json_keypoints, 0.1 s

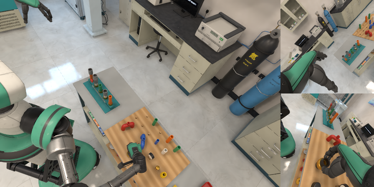R 104 -562 82, 1 0 -100, 87 50 1, 27, tips 15 25 124, 24 66 125, 6 67 125, -9 40 60, -21 39 54. L 480 132 565, 0 0 -100, -62 78 0, 96, tips 15 12 123, 21 -106 124, 4 -106 125, -13 -107 122, -28 -104 102. Base. Camera -155 -541 1111, 57 4 -82, 27 -95 15
{"right": {"points": [103.3, -562.0, 202.3, 84.1, -573.8, 82.1, 124.9, -550.5, 82.5], "thumb": [14.8, 24.6, 124.1], "index": [24.1, 66.3, 125.4], "middle": [6.5, 66.9, 124.9], "ring": [-9.4, 39.9, 59.7], "little": [-20.9, 39.4, 54.1]}, "left": {"points": [480.1, 131.9, 685.2, 444.2, 177.5, 565.2, 516.2, 86.6, 565.1], "thumb": [15.1, 12.0, 123.1], "index": [21.1, -105.7, 124.2], "middle": [4.0, -106.2, 125.3], "ring": [-12.5, -106.9, 121.5], "little": [-28.1, -104.4, 102.2]}, "base": [0.0, 0.0, 0.000]}

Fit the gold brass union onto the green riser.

{"right": {"points": [117.2, -539.2, 221.0, 105.0, -548.3, 100.9, 131.7, -530.1, 101.1], "thumb": [16.1, 36.7, 121.6], "index": [23.0, 59.8, 123.9], "middle": [6.4, 62.1, 123.4], "ring": [-10.4, 40.9, 57.7], "little": [-20.9, 40.4, 52.1]}, "left": {"points": [480.2, 132.6, 685.1, 444.2, 178.1, 565.1, 516.3, 87.2, 565.1]}}
